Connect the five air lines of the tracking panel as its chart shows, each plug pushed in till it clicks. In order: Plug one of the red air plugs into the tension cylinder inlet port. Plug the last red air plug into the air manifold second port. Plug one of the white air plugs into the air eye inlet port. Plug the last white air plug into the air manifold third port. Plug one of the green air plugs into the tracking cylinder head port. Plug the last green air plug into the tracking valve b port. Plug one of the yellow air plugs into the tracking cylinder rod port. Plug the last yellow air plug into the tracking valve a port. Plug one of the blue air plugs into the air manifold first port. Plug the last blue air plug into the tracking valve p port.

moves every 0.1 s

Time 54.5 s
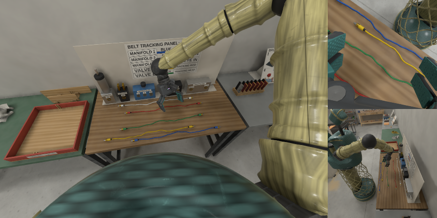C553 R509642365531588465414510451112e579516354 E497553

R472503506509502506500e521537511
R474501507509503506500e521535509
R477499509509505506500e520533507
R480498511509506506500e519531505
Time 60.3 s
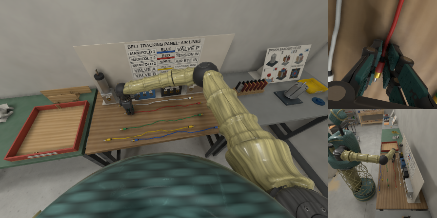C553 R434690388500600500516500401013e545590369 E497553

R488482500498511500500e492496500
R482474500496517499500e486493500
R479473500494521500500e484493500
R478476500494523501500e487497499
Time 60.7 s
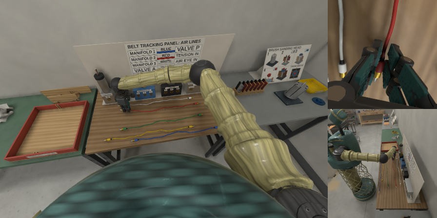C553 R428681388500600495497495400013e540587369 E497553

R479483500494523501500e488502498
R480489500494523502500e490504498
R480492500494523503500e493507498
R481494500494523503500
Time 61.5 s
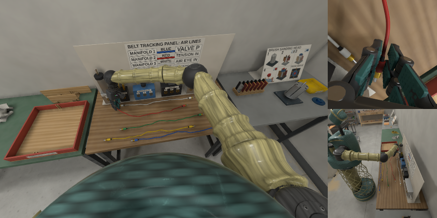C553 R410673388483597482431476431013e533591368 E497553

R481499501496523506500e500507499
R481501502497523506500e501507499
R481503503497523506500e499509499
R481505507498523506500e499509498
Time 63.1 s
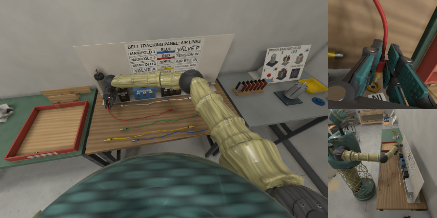C553 R394678395460592494410460486013e530597366 E497553

R500500501
R499500503
R498500504
R498500504e499506498
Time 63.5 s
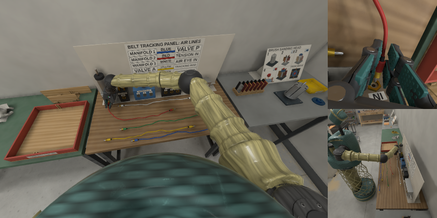C553 R394678396460592494410460486013e529598366 E497553

R498500505e498506498
R499501506e497502499
R499500506
R499499505
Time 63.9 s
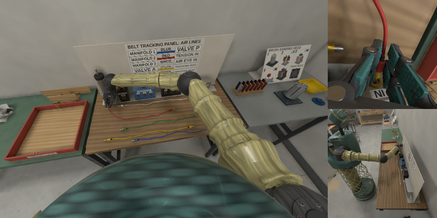C553 R393678399460592494410460486013e528599366 E497553

R499499505
R499500506
R499500506
R500499506
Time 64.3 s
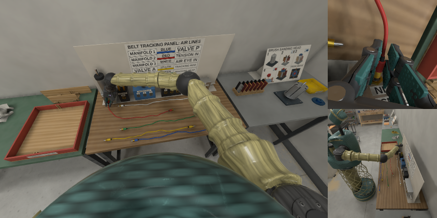C553 R393678401460592494410460486013e526599365 E497553

R500500508
R499500508
R499500509
R499500510
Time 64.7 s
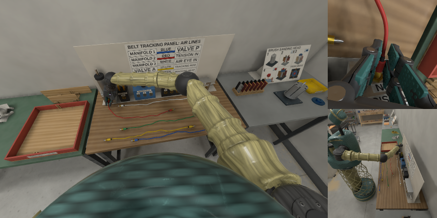C553 R392678402460592493410460486013e525599366 E497553

hold
hold
hold
R501500502
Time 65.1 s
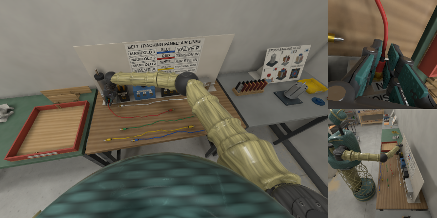C553 R392678403460591493410460486013e525599365 E497553

R501500499
hold
hold
R501499499
R501499499500501500517
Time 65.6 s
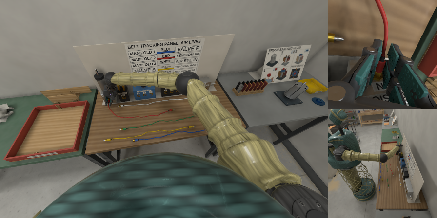C553 R392678403460591494410459486013e526599365 E497553

R501499500
hold
R500499500
R503496496500501498500e503498501
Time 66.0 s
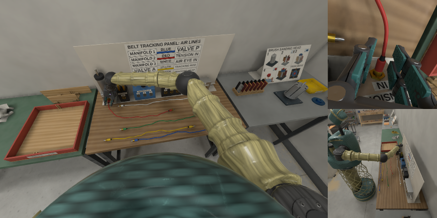C553 R392678403460591494410459486031e526599365 E497553

R508488488500503495500
R518483482501507492500
R533483482501513490500e523468509
R545487485500517491506e532472509
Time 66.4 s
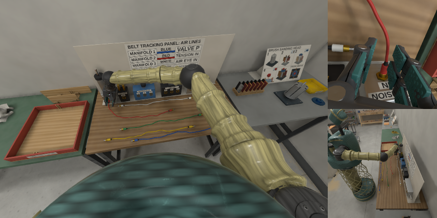C553 R398673397467595498406467493031e532589368 E497553

R553495492499518493500e541479507
R556500497498519495507e543485505
R556502499498519495500e543485503
R556501498498519495506e542488501
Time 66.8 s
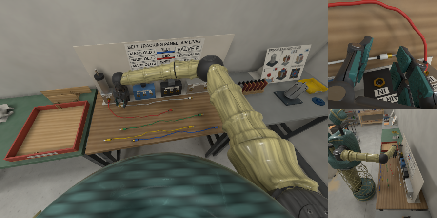C553 R424671394478597506405477523042e550581370 E497553

R556502497498519495500e543491499
R556502498497519495505e541489498
R557503498497519495500e539489497
R556502498497520496506e541491495
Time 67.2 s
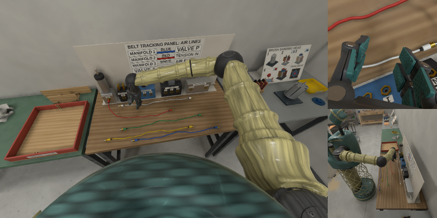C553 R448671393486599508415484550053e568576369 E497553

R556501498497520496500e542493493
R557501498496519496506e543496491
R556502498496519496500e541496490
R556503498496519497508
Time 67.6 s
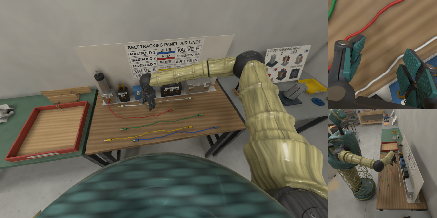C553 R469673392492599507430490570065e587575366 E497553

R555504497496519497500e540498487
R554506497496518497500e541502485
R552511498496516497500e537504485
R545515498496513498500e529504487
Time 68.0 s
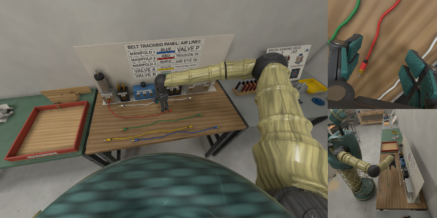C553 R495675391498600503454497589073e604574359 E497553

R533516498497510499500e523506489
R521511499499506499500e514504493
R509505499e505504497
Re500500500
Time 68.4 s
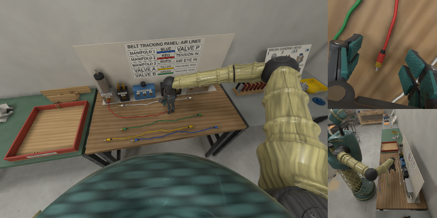C553 R506680390499600500463500593073e612576356 E497553

hold
hold
hold
hold
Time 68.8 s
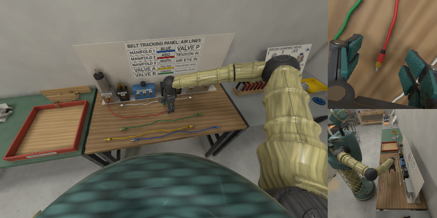C553 R506678390500600500462500593073e611574356 E497553

R501511502499502500460
R502521504499504500460
R502524504500503500460e497513501
R501520502501501500476e496514501
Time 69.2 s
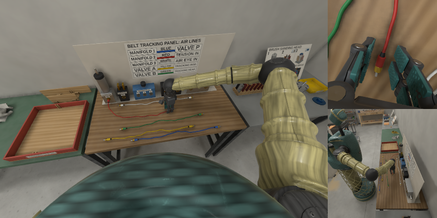C553 R506684391500600499466501594036e610578356 E497553

R500512500
R500505499500500500500
R500502500
hold
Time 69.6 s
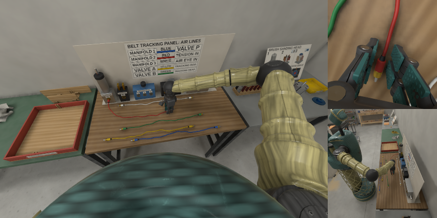C553 R506689391500600499466501594025e610580357 E497553

hold
R500502500500500500475
hold
hold
